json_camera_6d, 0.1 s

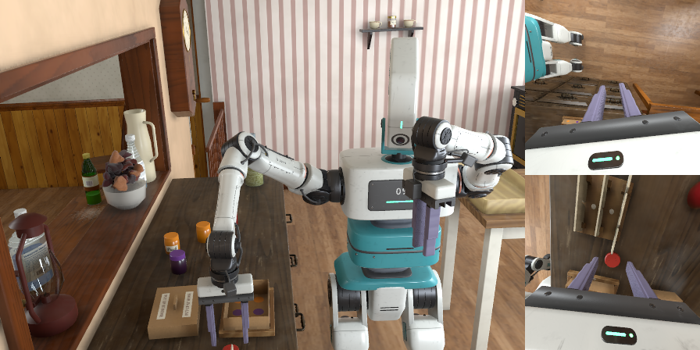R -81 401 1208, 4 94 35, -100 7 -6, 66. L 357 157 1087, 5 94 34, 25 32 -91, 32. Base. Camera 837, -5 -94 -35
{"right": {"position": [-0.081, 0.401, 1.208], "rotation": [0.082, 0.345, -0.935, -0.996, 0.070, -0.062], "gripper": 0.066}, "left": {"position": [0.357, 0.157, 1.087], "rotation": [0.966, -0.131, 0.222, 0.254, 0.322, -0.912], "gripper": 0.032}, "base": [0.000, 0.000, 0.000]}

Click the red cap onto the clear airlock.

{"right": {"position": [-0.079, 0.419, 1.213], "rotation": [0.082, 0.344, -0.935, -0.996, 0.071, -0.061], "gripper": 0.066}, "left": {"position": [0.357, 0.157, 1.087], "rotation": [0.966, -0.130, 0.223, 0.254, 0.321, -0.912], "gripper": 0.032}, "base": [0.000, 0.000, 0.000]}
